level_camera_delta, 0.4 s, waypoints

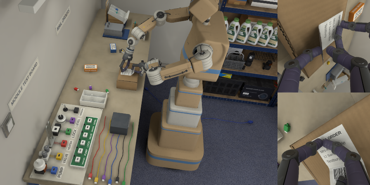R -9 1336 1588, -24 93 -28, 64 37 67, 0, tips 0 -9 146, 0 5 146. L 71 1321 1581, -62 65 44, -70 -71 6, 6, tips 0 12 146, 0 -10 147. Base. Camera 1428, 6 70 71, 100 -8 0

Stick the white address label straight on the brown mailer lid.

R527491504500500500500t500502499i500498499 L499499500500500500515t500503500i500489500
